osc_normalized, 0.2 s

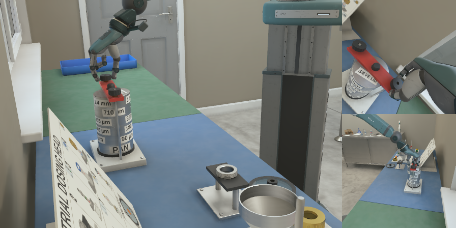R 640 -456 230, 0 0 -100, 77 -64 0, 21, tips 15 22 124, 15 71 125, 7 45 64. Base. Camera 1553 210 494, -85 -42 -33, -43 90 -4

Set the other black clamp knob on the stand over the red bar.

[0.000, 0.000, 0.000, 0.000, 0.000, 0.000, 0.04, 0.000, -0.081, 0.000, 0.000, 0.082, -0.001, 0.000, -0.013, 0.033, 0.000, 0.000, 0.000]
